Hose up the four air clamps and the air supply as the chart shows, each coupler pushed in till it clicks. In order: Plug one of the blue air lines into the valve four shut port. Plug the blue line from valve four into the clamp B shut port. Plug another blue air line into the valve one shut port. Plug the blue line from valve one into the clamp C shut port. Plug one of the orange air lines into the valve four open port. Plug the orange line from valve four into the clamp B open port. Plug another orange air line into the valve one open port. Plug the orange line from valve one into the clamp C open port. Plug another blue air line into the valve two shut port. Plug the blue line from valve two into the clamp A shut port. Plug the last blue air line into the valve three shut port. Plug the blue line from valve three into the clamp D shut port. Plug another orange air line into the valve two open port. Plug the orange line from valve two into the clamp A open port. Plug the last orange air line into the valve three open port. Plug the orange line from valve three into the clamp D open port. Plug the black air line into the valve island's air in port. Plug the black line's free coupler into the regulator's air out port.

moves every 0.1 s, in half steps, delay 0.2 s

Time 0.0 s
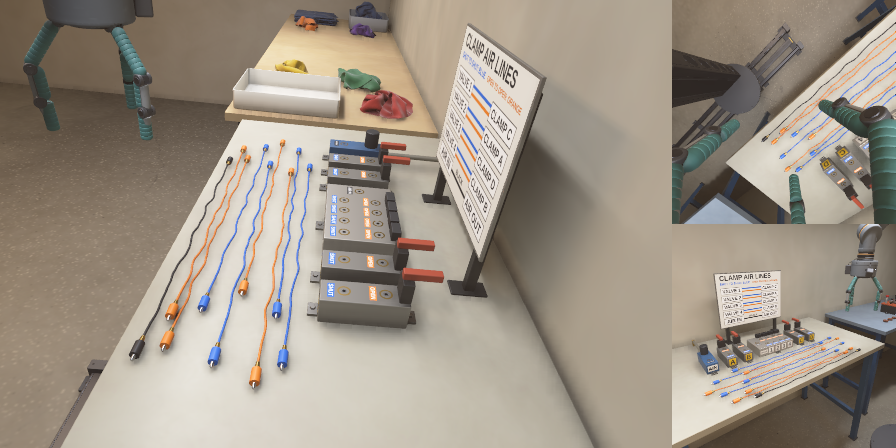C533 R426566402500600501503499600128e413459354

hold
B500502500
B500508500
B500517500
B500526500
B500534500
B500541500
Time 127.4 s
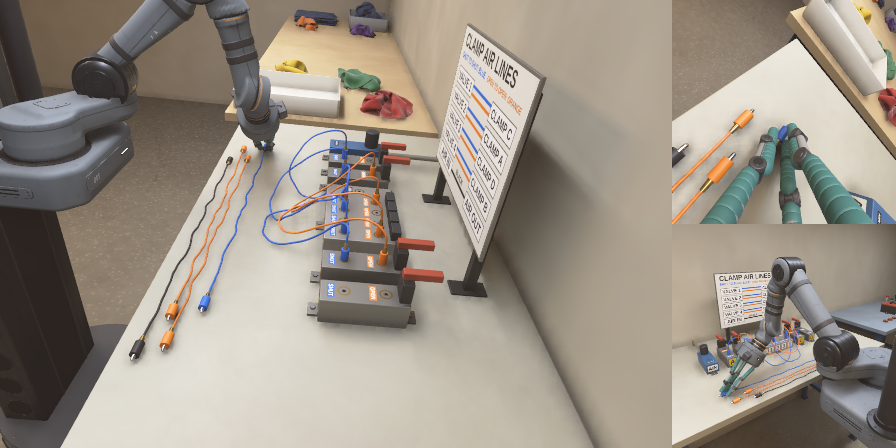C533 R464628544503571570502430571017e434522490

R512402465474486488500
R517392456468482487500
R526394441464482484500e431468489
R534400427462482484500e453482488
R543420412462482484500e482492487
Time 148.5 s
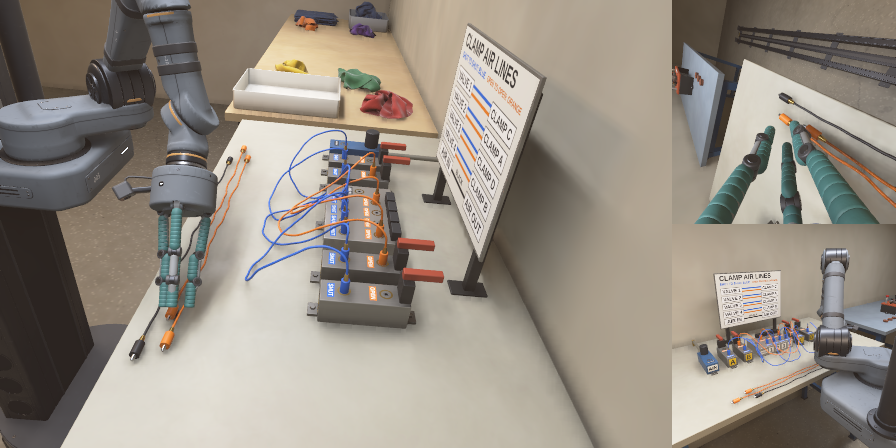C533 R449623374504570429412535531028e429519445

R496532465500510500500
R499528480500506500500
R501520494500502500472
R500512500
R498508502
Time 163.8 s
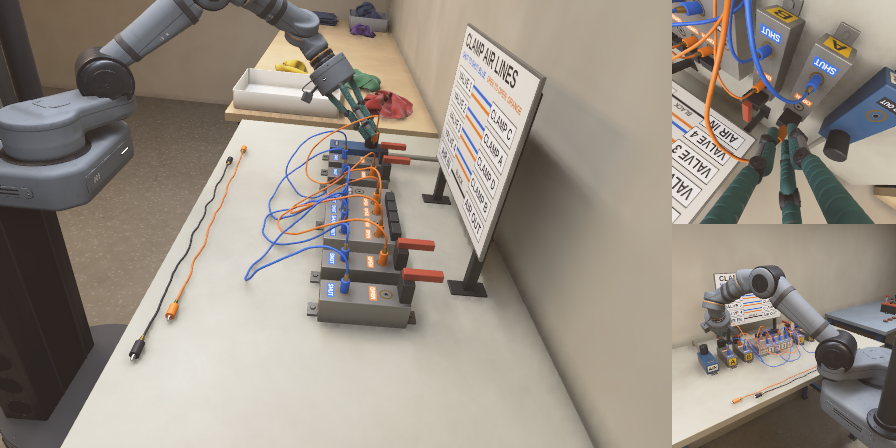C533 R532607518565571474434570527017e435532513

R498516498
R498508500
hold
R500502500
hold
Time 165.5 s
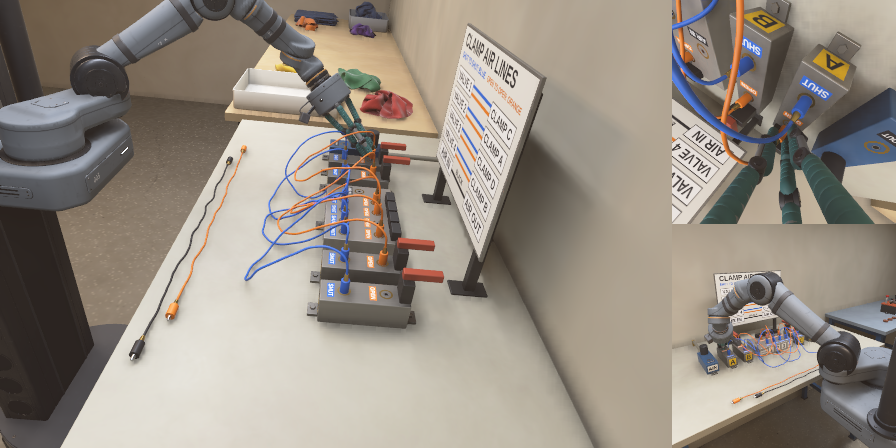C533 R532616518567571476435571527017e436536514

hold
R500506500504500513500
R500506498509500522500
R501506496510500526500
R499508496510500526500
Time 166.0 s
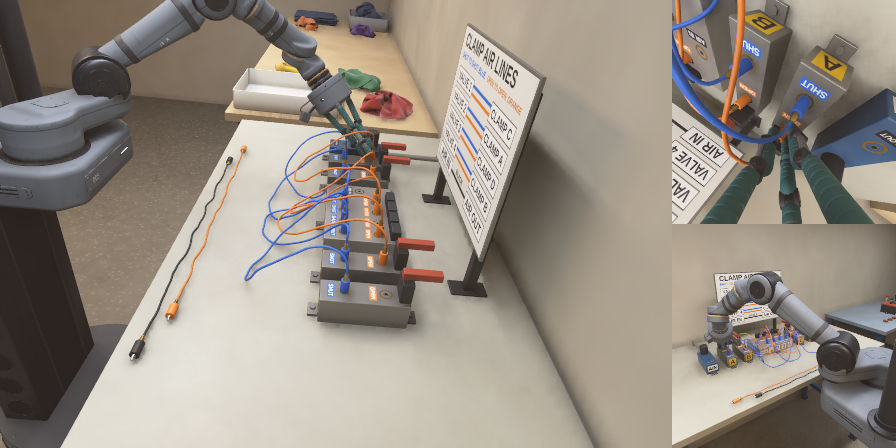C533 R532616518561576478430565529017e439534512

R498510498508500526500
R496514497508500524500
R496520497506500515500
R494526497
R494530499
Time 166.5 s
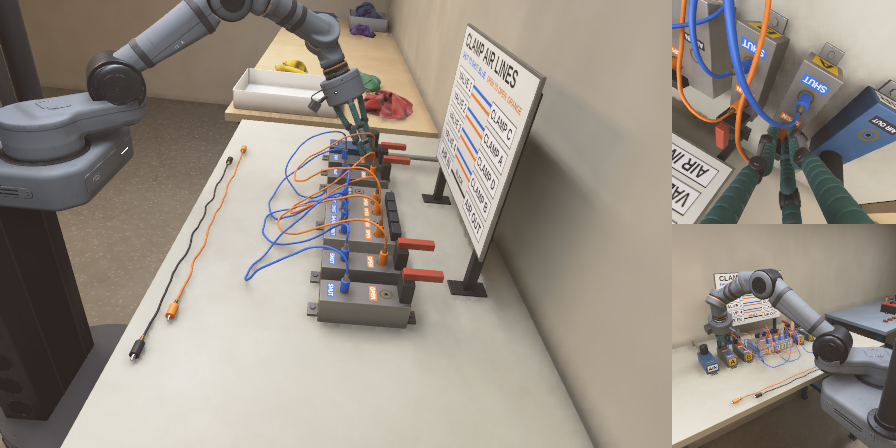C533 R532616518546587486419548533017e447534506

R496530499
hold
hold
R498510498501500508505
R498498498
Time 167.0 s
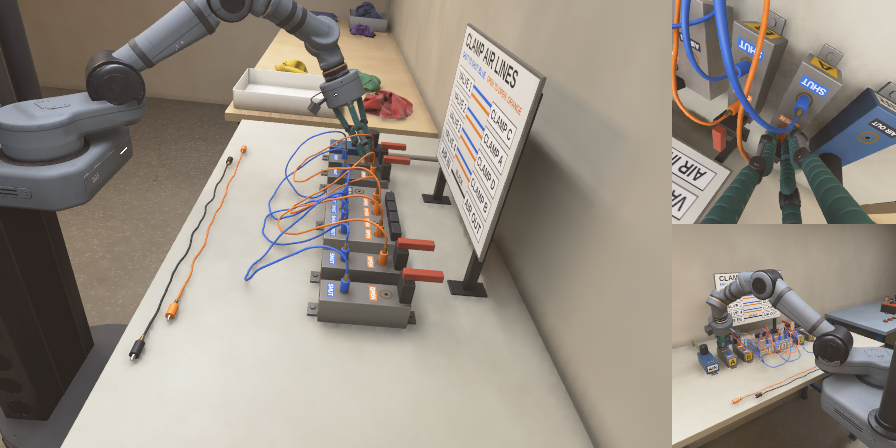C533 R532617518547587485419549533017e447534506

R498496500
R498496500
hold
hold
hold
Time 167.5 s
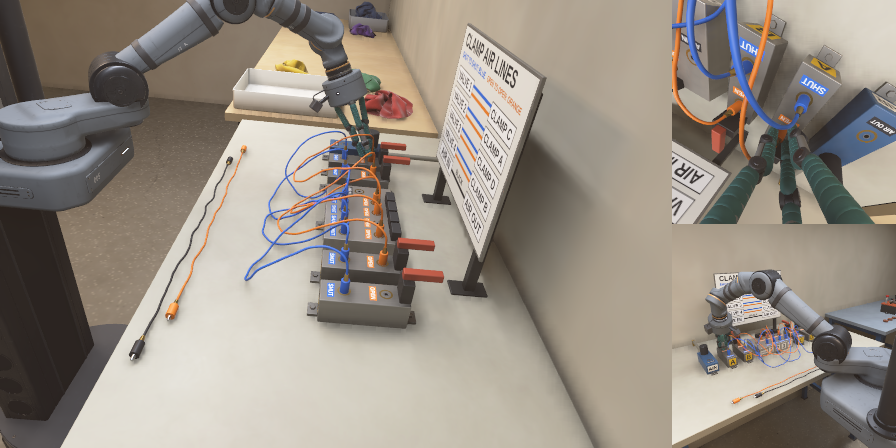C533 R532617518544589486418546533018e448534505

hold
R498496500500500500510
R498498500
hold
R500502500
R500496500
R498488500
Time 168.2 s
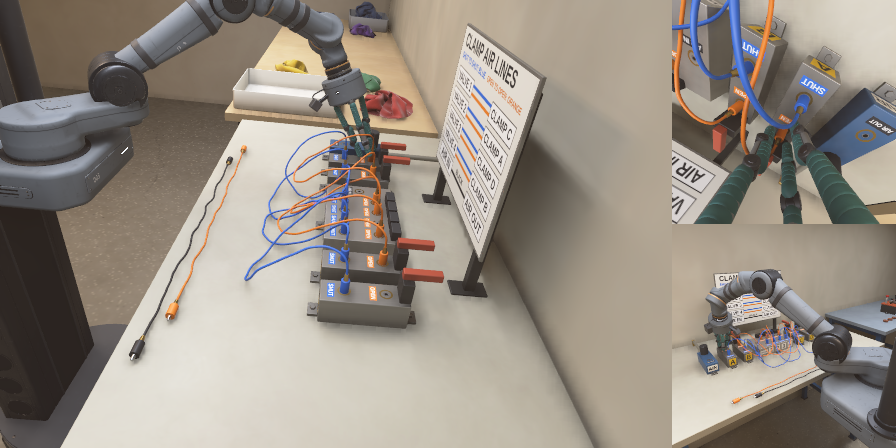C533 R532617518544589486418546533028e448534505

R496470501500502500500
R489452502502504500500
R485440504509510506500
R477436502516516513500
R459432503523522518500
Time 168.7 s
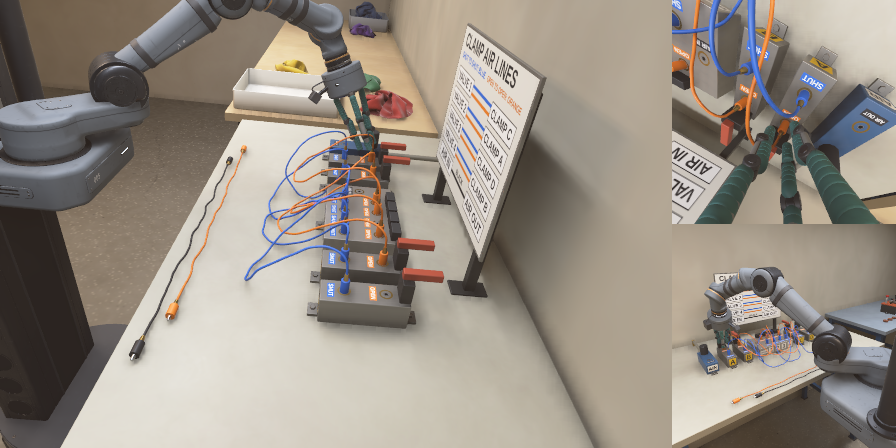C533 R530609518543589486418545535028e446530504

R436432508529528521500
R405448511533532524500
R385468509536534528500e442448468
R377488506536534528500
R373500507536536528500
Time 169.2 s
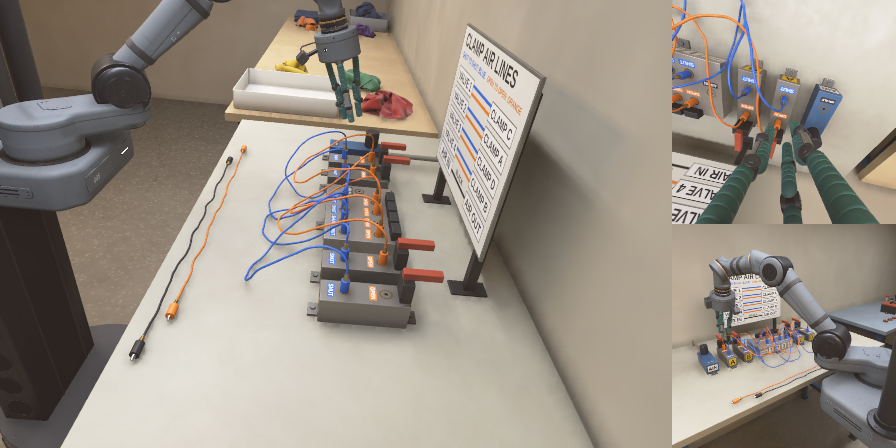C533 R512593521526597502424518563028e437519496

R373508507536536528500
R373512505537536531500
R373518505536534530500
R375524508536534530500
R379538508536534530500
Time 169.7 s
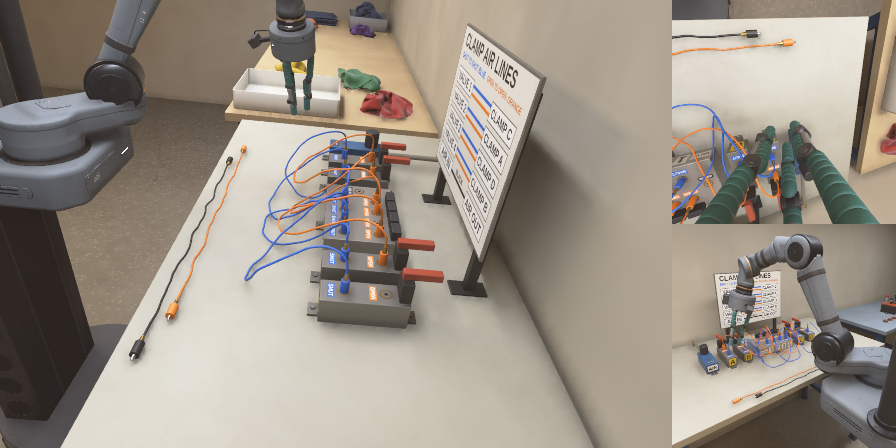C533 R479593523508594532449476583028e415508486

R387552508536534530500e462494488
R413570510532532528500e505506495
R439584512528528525500e550520494
R465582514525524522500e572534492
R483568515518518515500e568544491
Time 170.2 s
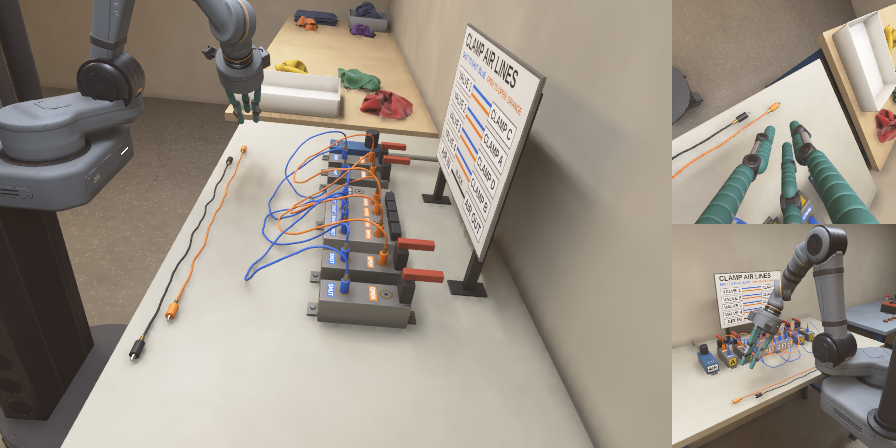C533 R451607526501579561485440579028e412508483

R495552517511512510500e547538498
R504536515503506505500e523532506
R504520511e507518509
Re499506506
hold
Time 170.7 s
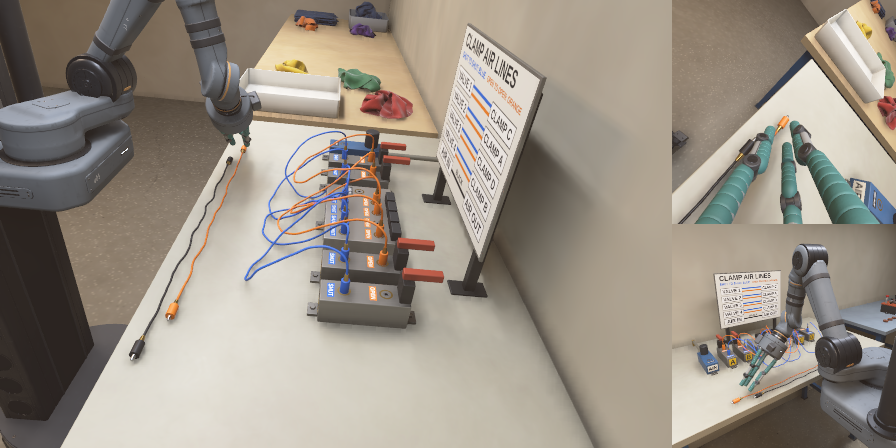C533 R449623530501571571501429571028e424517482

hold
R500500500500500500500
hold
R502502502
R501508518
R500514536500498500500
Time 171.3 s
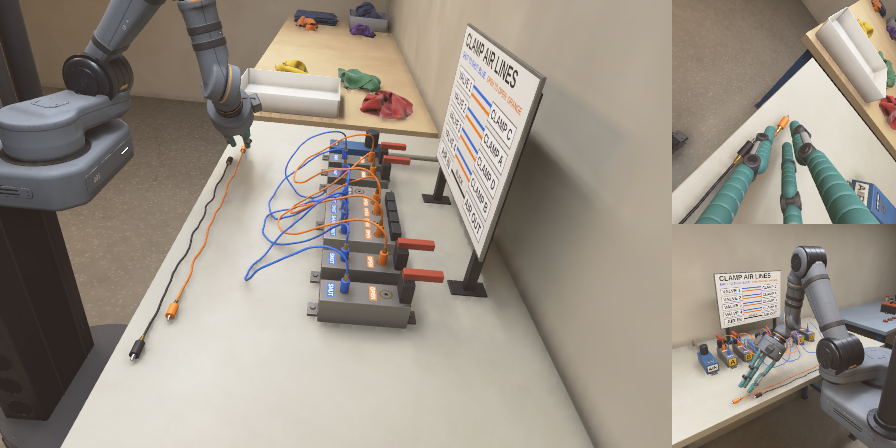C533 R449623531501571571501429571028e423517482

R499524540500496500500
R498532534
R499530518
R499522506500500500472
R500512500
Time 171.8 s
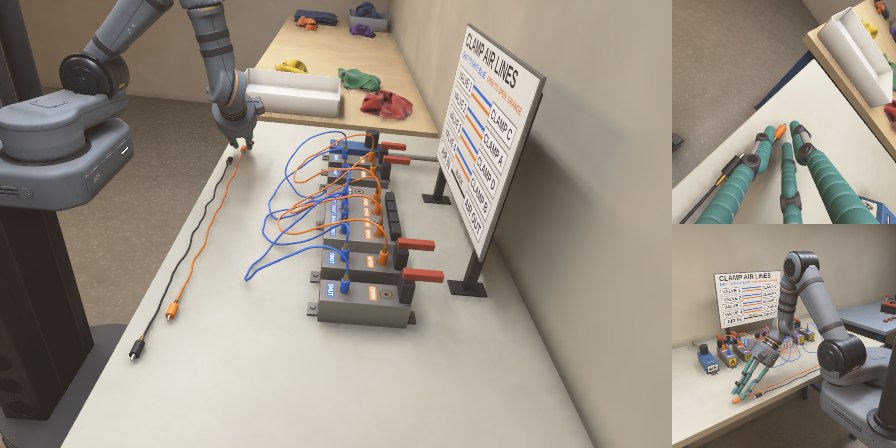C533 R449629539499571571500429571028e428523488

hold
hold
R498502502
hold
hold
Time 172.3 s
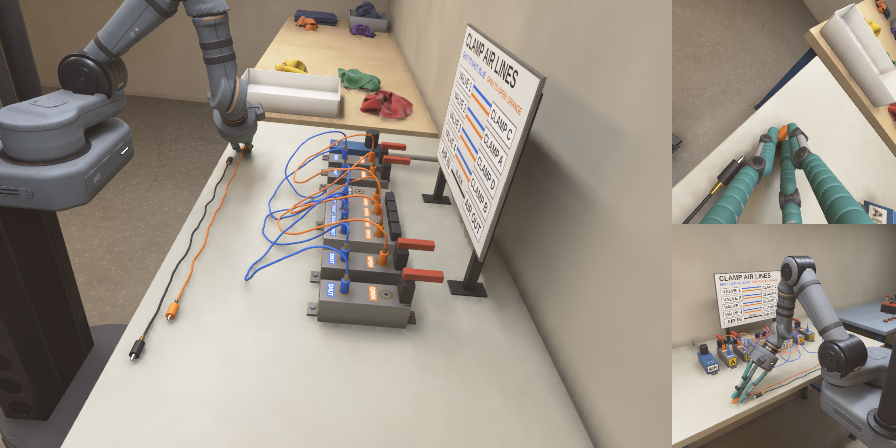C533 R449631539500571571500429571018e429524488

hold
hold
R503482492498500500500
R507458485496498497500
R512434478491494494500
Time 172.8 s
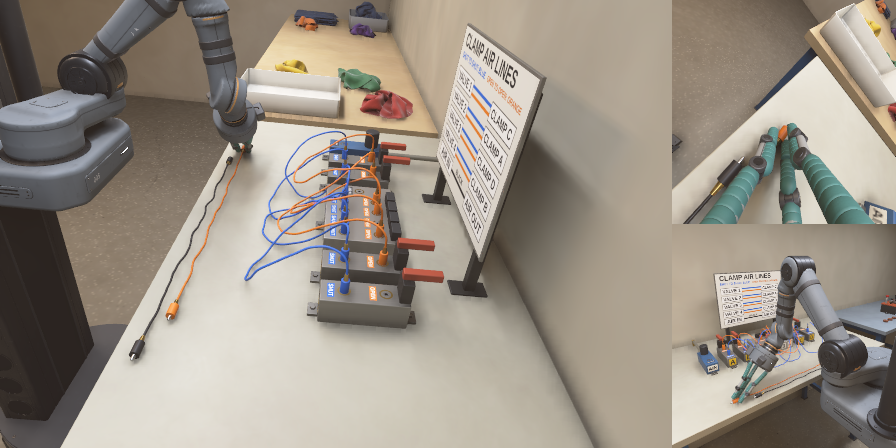C533 R449631539500571571500429571017e428523488

R517418472485492493500
R524404465477488490500
R529394458470486485500
R537396447468484485500
R549406437468484485500
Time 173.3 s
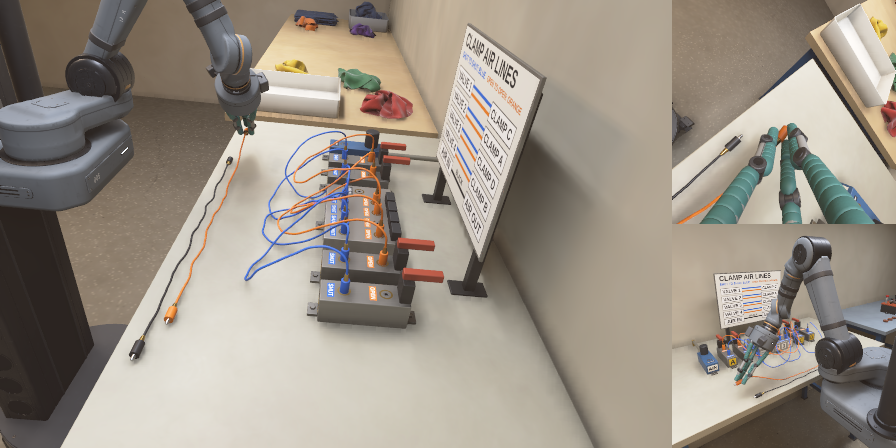C533 R453609532501581559490441580017e407507487

R565422424466484486500e499498496
R577440413466484486500
R584458409464484484500
R589472405464482482500
R589482405464482482500
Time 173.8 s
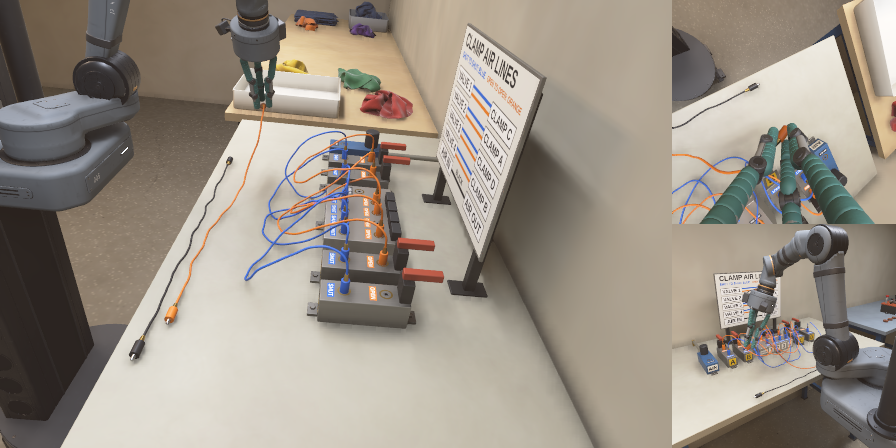C533 R469587511507595531471473592017e407506485

R591490406464484482500
R593494404464484482500
R593500404466484482500
R593504402464484482500
R593506404464484482500
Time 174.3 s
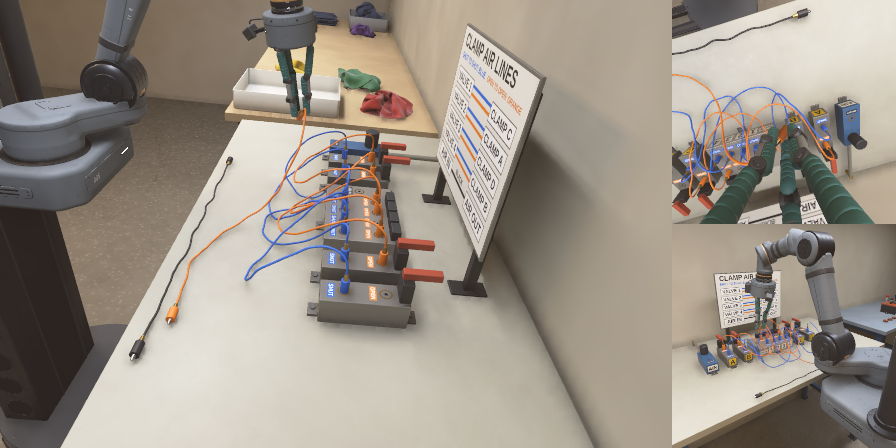C533 R492583485519598500455509589017e421509482

R593508406464482482500
R591512406465482480500
R591518406465484480500
R586524409464484482500e539530494
R574546423466484482500e532536501
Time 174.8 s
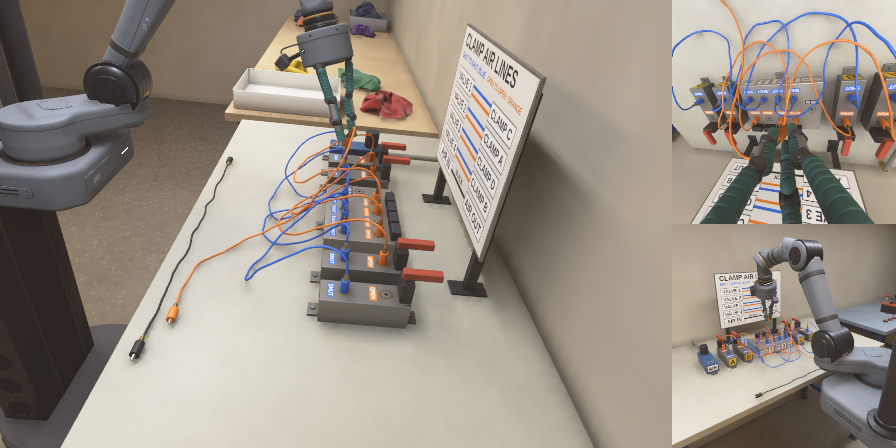C533 R517586458535589473447543573017e433514478

R554568444468484483500
R529582472474486486500
R507584497481490491500
R497568506489494494500
R495548505
